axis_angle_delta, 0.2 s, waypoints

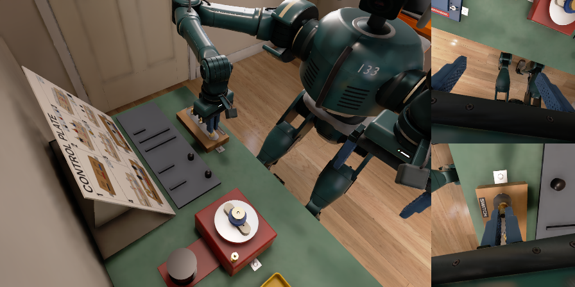R 375 -192 63, 0 0 -100, 100 3 0, 9. L 402 223 295, 0 0 -100, 0 -100 0, 110. Base. Camera 762 209 678, -45 -44 -78, -74 67 5

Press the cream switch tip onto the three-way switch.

right position: 0.0 0.0 -0.8; rotation: 0.34 0.89 -0.29 0.3; gripper: 0.0
left position: 0.1 0.0 0.0
base: -0.1 0.0 0.0
